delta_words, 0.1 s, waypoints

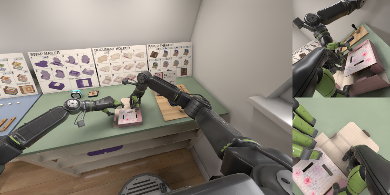R -80 490 395, -5 78 -62, -47 53 71, 40, tips 15 9 115, 15 85 116, 6 44 74, -10 40 66, -21 39 59. L -170 468 370, 45 85 26, -81 51 -29, 40, tips 16 -9 116, 15 -85 116, 6 -44 74, -10 -40 66, -21 -39 60. Base. Head -12 44. Camera 1315, 0 70 72, 100 0 0

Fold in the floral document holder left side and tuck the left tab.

R down 6 near 1 tipnear 1 tipright 1 open 7t500500500i499515501m500500500r500501500l500500499 L down 1 away 1 close 1t499500500i500500500m500500500r500500500l499500500 B500500500 E503499
